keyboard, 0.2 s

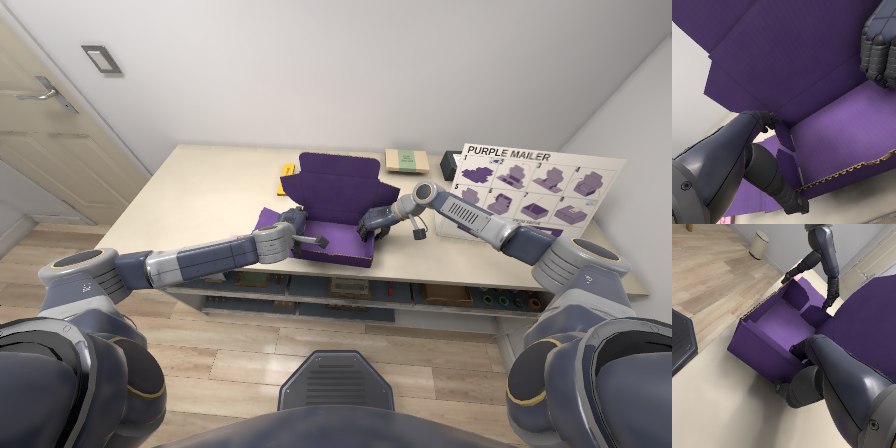R 117 626 397, -6 100 0, -100 -6 7, 13, tips 16 38 122, 21 66 126, 4 65 125, -13 64 121, -28 62 109. L -109 586 385, 1 99 17, -7 17 -98, 96, tips 15 20 119, 21 -113 120, 4 -114 121, -12 -114 118, -28 -111 97. Base. Head 0 54. Camera 653, 0 81 59, 100 0 0

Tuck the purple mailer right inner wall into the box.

R> a1 j4 x13
